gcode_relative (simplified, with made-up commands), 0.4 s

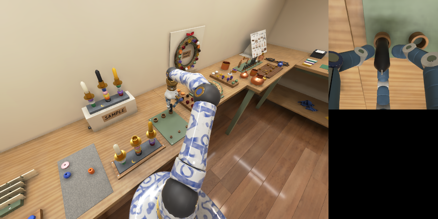R 516 -340 75, 0 0 -100, 50 87 0, 29, tips 0 -22 146, 19 11 147, -19 11 147. Base. Camera 6 101 683, 58 -43 -69, -60 -80 0

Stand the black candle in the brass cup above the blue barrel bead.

G91 G1 X0.0 Y0.0 Z0.0 A0.0 B0.0 C0.0 S16.8
M100 (thumb) 0.0 5.9 0.0
M100 (index) -4.8 -3.5 -0.1
M100 (middle) 6.6 -3.8 0.0
